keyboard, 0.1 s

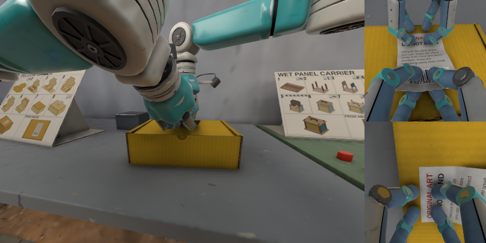R 9 68 377, 0 100 3, -77 2 -64, 23, tips 0 -19 123, 18 0 123, 0 18 123, -18 0 123. L -2 52 280, 22 53 82, 72 -66 23, 13, tips 0 13 123, 13 0 123, 0 -13 123, -15 0 123. Base. Head 0 12. Camera 157, 0 21 98, 100 0 0

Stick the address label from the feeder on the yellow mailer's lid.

R> z4 L> s2 x1
